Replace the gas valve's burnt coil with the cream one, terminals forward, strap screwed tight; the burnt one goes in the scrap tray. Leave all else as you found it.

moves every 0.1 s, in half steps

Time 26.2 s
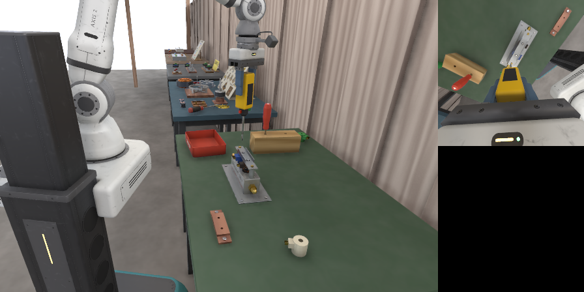C524 R521547457499600501429500429042e438449438

R494508502
R488520504
R490528503
R496526501
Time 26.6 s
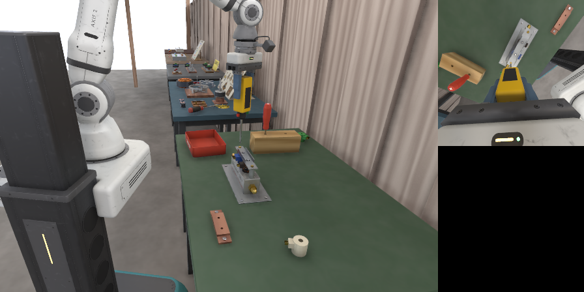C524 R519550458499600501429500429042e438449438

R500526500
R500522500
R500518500
R500518500
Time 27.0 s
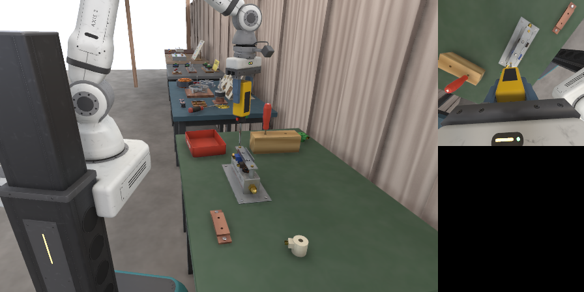C524 R519553458500600501429501430042e440449439

hold
hold
hold
hold
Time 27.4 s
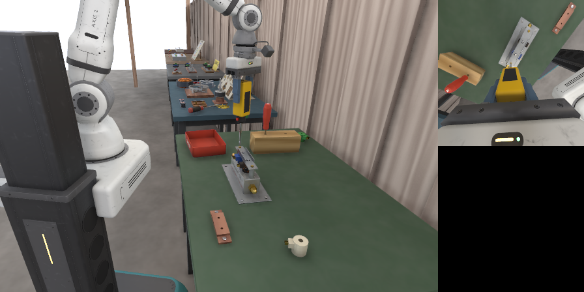C524 R519553458499600501429501430042e440450439

R500516500
R500514500
hold
R500514500
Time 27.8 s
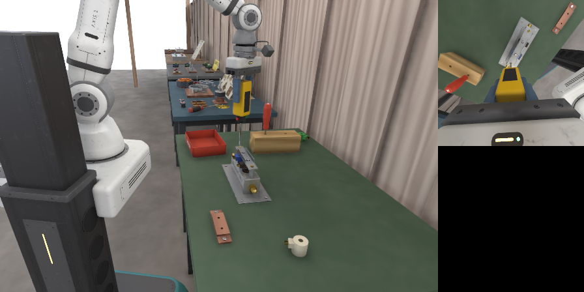C524 R519552458499600501429501430042e439450439

hold
hold
hold
R500514500
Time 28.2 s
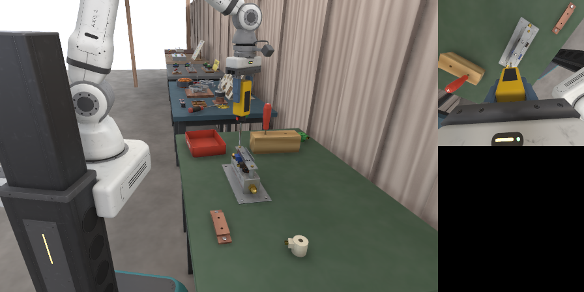C524 R519552458500600501429501430042e439449439

hold
R500514500
R500512500
hold
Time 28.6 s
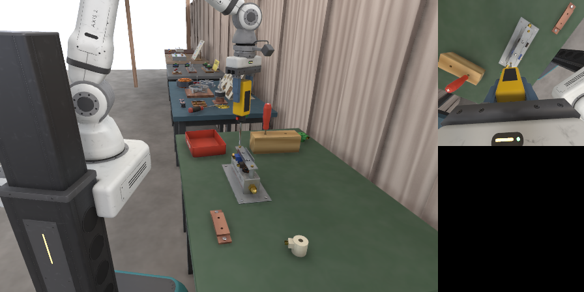C524 R519552458500600501429501430042e439449439

hold
hold
hold
R500508500
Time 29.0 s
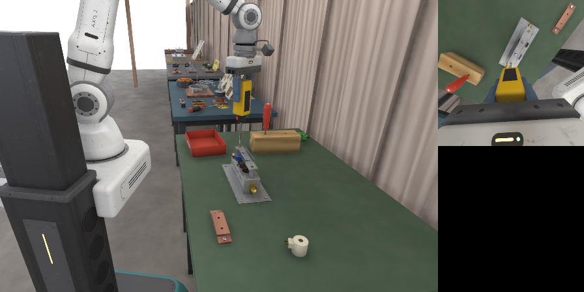C524 R519552458500600501429501430042e439449439

R500500500
R500482497
R502466489
R506462464
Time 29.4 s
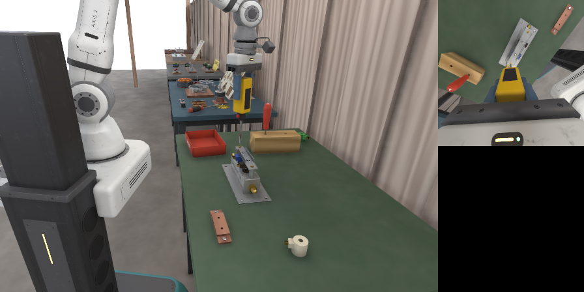C524 R520549457499600501429500429042e438449438

R511476437
R518490413
R521498400500500503500
R520504396
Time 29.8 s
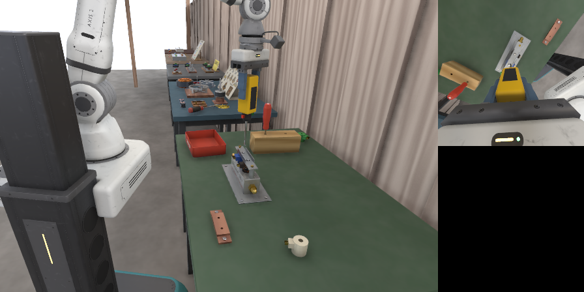C524 R523546441499600501429500429042e438449434

R521506400
R516504421
R511500447
R504500475
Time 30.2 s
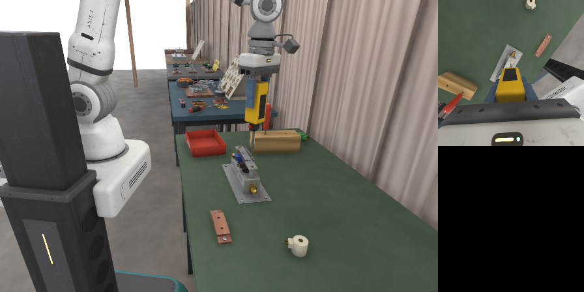C524 R527547424498600501429500429042e442450430

hold
hold
hold
hold
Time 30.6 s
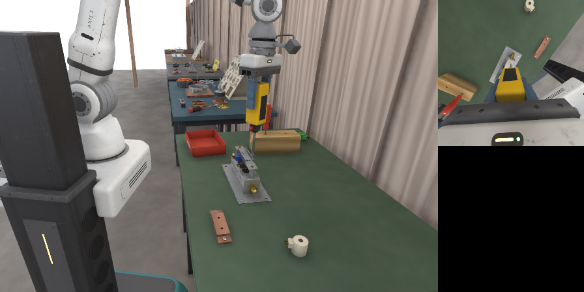C524 R527547423498600501429499429042e443450430

R504510505
R507520510
R504526509
R501522504
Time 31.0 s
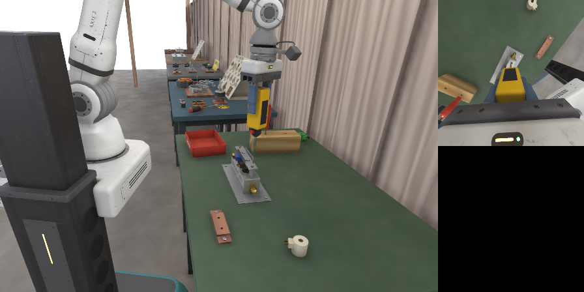C524 R528552425498600501429499429042e445451430

R497520500
R499518498
hold
R502518499
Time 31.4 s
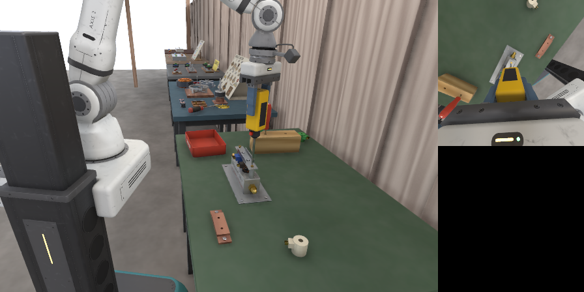C524 R527552425497600501429499429042e446451430

hold
hold
hold
hold
